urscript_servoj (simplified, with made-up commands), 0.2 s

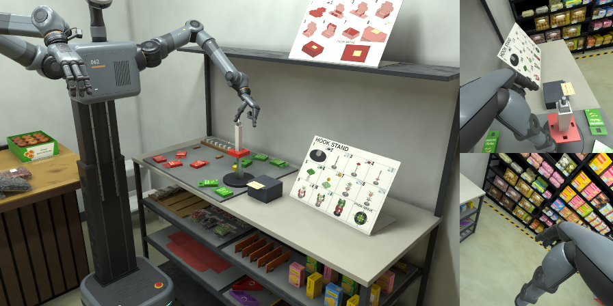R joints 1 122 16 124 100 -57 46, 524 -303 590, 0 0 -100, 100 0 0, 96, tips 17 -13 122, 29 106 123, 6 107 125, -18 107 121. L joints 66 118 -102 113 125 -17 5, 438 501 306, 3 -40 -92, -96 -26 9, 65, tips 16 10 123, 28 -100 125, 6 -44 75, -13 -40 66. Torso joints 925. Base. Camera 1685 -734 806, -69 63 -35, 67 74 -1
right: servoj([0.0194, 2.1351, 0.2823, 2.1606, 1.7521, -0.9892, 0.7978])
right: rq_move(0)
right: set_thumb([0.017, -0.013, 0.122])
right: set_index([0.029, 0.106, 0.123])
right: set_middle([0.006, 0.107, 0.125])
right: set_ring([-0.018, 0.107, 0.121])
left: servoj([1.1462, 2.0550, -1.7742, 1.9750, 2.1867, -0.2903, 0.0901])
left: rq_move(82)
left: set_thumb([0.016, 0.010, 0.123])
left: set_index([0.028, -0.100, 0.125])
left: set_middle([0.006, -0.044, 0.075])
left: set_ring([-0.013, -0.040, 0.066])
set_torso([0.925])
set_base([0.000, 0.000, 0.0000])

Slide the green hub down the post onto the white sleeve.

right: servoj([0.0171, 2.1378, 0.2839, 2.1598, 1.7536, -0.9876, 0.7979])
left: servoj([1.0784, 2.0613, -1.7365, 1.9441, 2.0302, -0.2560, 0.2209])
left: rq_move(81)
left: set_thumb([0.017, 0.009, 0.123])
left: set_index([0.029, -0.101, 0.125])
